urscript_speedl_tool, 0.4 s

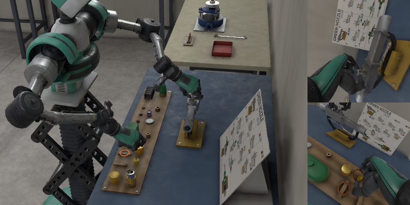R -121 1099 1424, 4 97 25, 100 -2 -7, 23, tips 17 20 106, 17 72 107, 6 44 67, -10 41 59, -21 41 54. L 148 1005 1646, 30 86 41, -82 2 57, 11, tips 18 -28 107, 18 -63 108, 6 -44 68, -10 -42 60, -22 -40 54. Base. Camera 1969, -2 53 85, 100 3 0

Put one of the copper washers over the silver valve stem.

speedl(in_tool([0.177, 0.170, -0.071, 0.06, 0.02, -0.23]), a=5) # right
rq_move(202) # right
set_thumb([0.000, 0.000, 0.000]) # right
set_index([0.000, 0.000, 0.000]) # right
set_middle([0.000, 0.000, 0.000]) # right
set_ring([0.000, 0.000, 0.000]) # right
set_little([0.000, 0.000, 0.000]) # right
speedl(in_tool([-0.067, 0.052, -0.061, 0.01, 0.14, 0.04]), a=5) # left
rq_move(206) # left
set_thumb([-0.001, 0.004, 0.000]) # left
set_index([-0.001, -0.008, 0.000]) # left
set_middle([0.000, 0.000, 0.010]) # left
set_ring([0.000, -0.001, 0.008]) # left
set_little([0.002, 0.003, 0.011]) # left
set_base([0.000, 0.000, 0.000])
